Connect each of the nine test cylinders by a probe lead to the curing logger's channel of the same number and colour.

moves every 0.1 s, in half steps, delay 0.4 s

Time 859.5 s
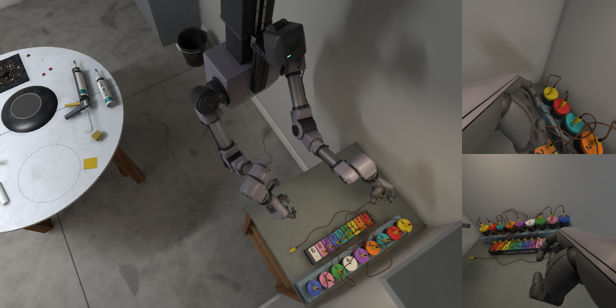C567 R564793310561572532534512407009t516529608i522563609m505543574r489540566l473538560e507815370 L657792311505571430403486478009t515471608i522436609m505457574r489460566l473462560e587789399

R508526474487498527500t500489506i501511507 L515530513527522485500t500511506i501489506
R509528472485498529500t500489510i501510510 L515532513528522483500t500512510i501489510
R509526472485498526500t500491510i500506510 L514530512528522483500t500510511i500493511
R508528474485500526500i500505507 L514530512528522483500i500494507
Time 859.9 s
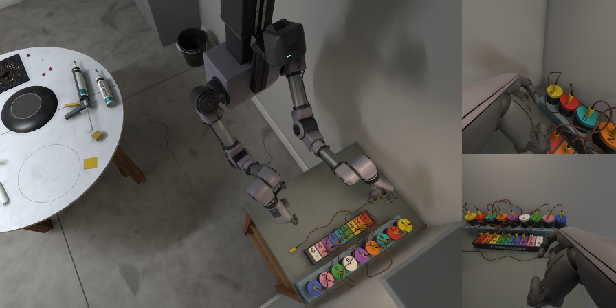C567 R566798304547584525533510406026t515518610i523575610m505543574r489540566l473538560e515811371 L660798314505583444400500491024t515481609i523426610m505457574r489460566l473462560e588790400

R510526475487500527500 L513530513527522485500
R510526475487498527500t500499501i500502501 L514528515527522485500t500501501i500498501
R510526475487498527500 L514528515527522485500t500501501
R508526474485500526500 L514528515527522485500
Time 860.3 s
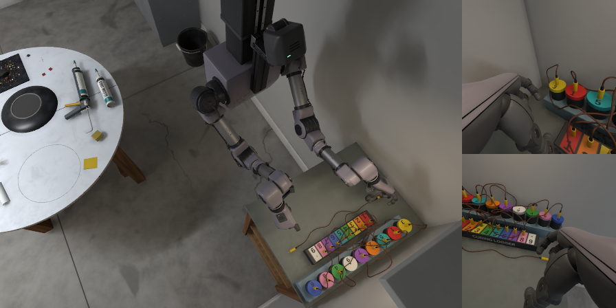C567 R567805298529594516533506406043t515507620i524585622m505543574r489540566l473538560e521808372 L664805317508592462401513509043t515493620i524414622m505457574r489460566l473462560e590791401

R510526475485500526500 L514528515529522486500
R508528474487498527500 L516528516529522486500
R508528474487498527500 L516526516529522486500
R508526477485498526500 L515526517528522487500
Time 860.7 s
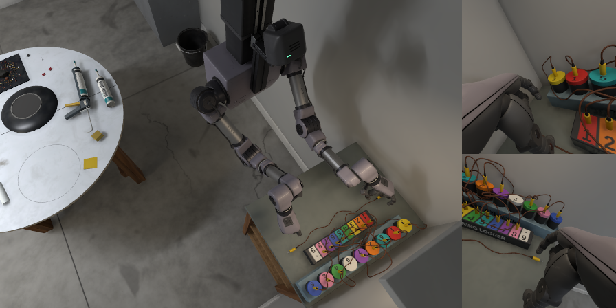C567 R568811292508600506532503405044t515506621i524587623m505543574r489540566l473538560e526805373 L667812322515597482407520531045t515495622i524412623m505457574r489460566l473462560e592792403

R508526477485498526500 L515524517528522487500
R508528477485498526500 L515526517528522487500
R507528476485500526500 L515524517528522487500
R508528477487498527500 L515524517528522487500
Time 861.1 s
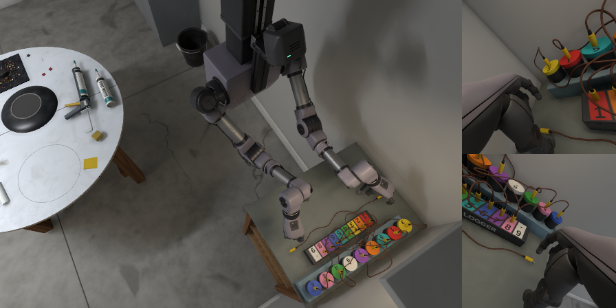C567 R569817286488599496534500406045t515506621i524587623m505543574r489540566l473538560e529802374 L671818326523597499416521550045t515495622i524412623m505457574r489460566l473462560e594792403

R508526477487498527500 L517524518528522487500
R507526476485498526500 L517524518529524486500
R506526477486498524500 L515524517528522487500
R506524480488498521500 L512522515526520491500
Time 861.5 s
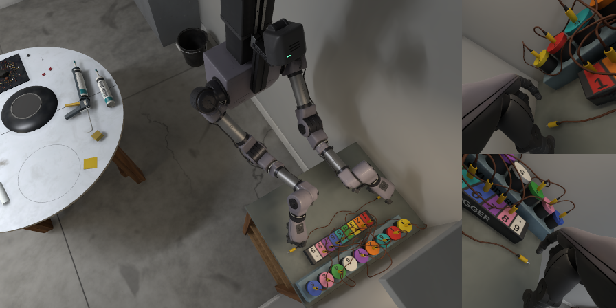C567 R570822280468594486535498406045t515506621i524587623m505543574r489540566l473538560e531800373 L675823330534593515427516567045t515495622i524412623m505457574r489460566l473462560e595793405

R506516485490498515500 L509516511520516492500
R501508491494498508500 L507508507
R498504499 L502504504504502498500
L500500500
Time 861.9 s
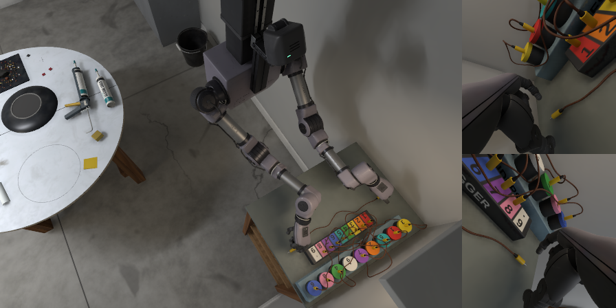C567 R570827276455586478536496407045t515506621i524587623m505543574r489540566l473538560e533797371 L678827334543587525438508578045t515495622i524412623m505457574r489460566l473462560e596794406

hold
hold
hold
hold
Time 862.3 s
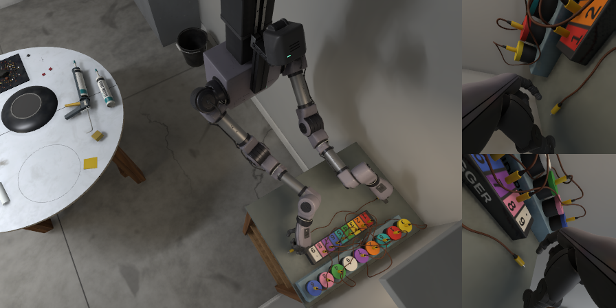C567 R570828275452584476537495407045t515506621i524587623m505543574r489540566l473538560e533796370 L679828335547584528442505581045t515495622i524412623m505457574r489460566l473462560e596794406

L499500497
hold
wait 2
R496524502 L504524508
R491544506 L507544514499500502500
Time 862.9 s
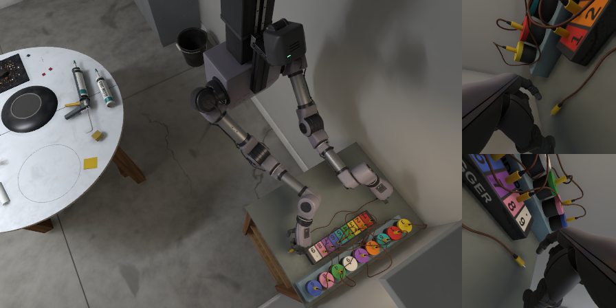C567 R570828275452584476537495407045t515506621i524587623m505543574r489540566l473538560e533796370 L679828334547584528442505581045t515495622i524412623m505457574r489460566l473462560e596794406

R491550506 L505550513
R496538502 L502538504
R499526497 L501524498
R499518497 L499516497
R500512500 L499512502
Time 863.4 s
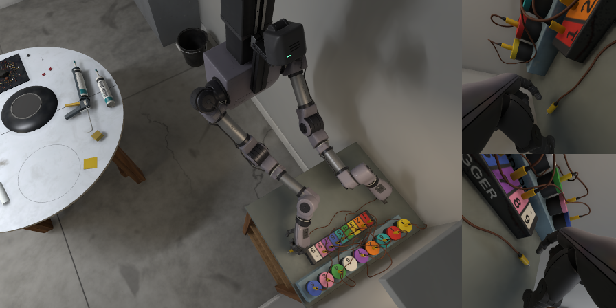C567 R569835276452584476537495407045t515506621i524587623m505543574r489540566l473538560e531799371 L680835337546584528442505581045t515495622i524412623m505457574r489460566l473462560e597796408

R502506501 L500508500
R500504500
hold
R499504502 Li500499501
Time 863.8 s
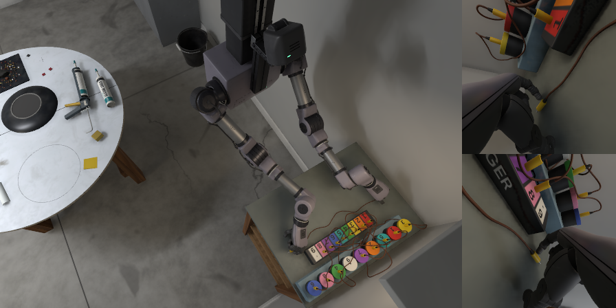C567 R569839276452584476537495407045t515506621i524587623m505543574r489540566l473538560e531799371 L680839336546584528441505581045t515495622i524412623m505457574r489460566l473462560e597796408

hold
Rt500502498i500499498 Lt501498498i500501498
R496506502499500504500t500506493i500495493 L502508504503500495500t501495493i500504492
R493508503496500509500t500509489i499492489 L505510503506500492500t501491489i500508488
R493508503494500508500t500510489i499490489 L505510503504500493500t501489488i500510489
R496506502496500507500t500510493i499490493 L505506503503500492500t500489493i499510494
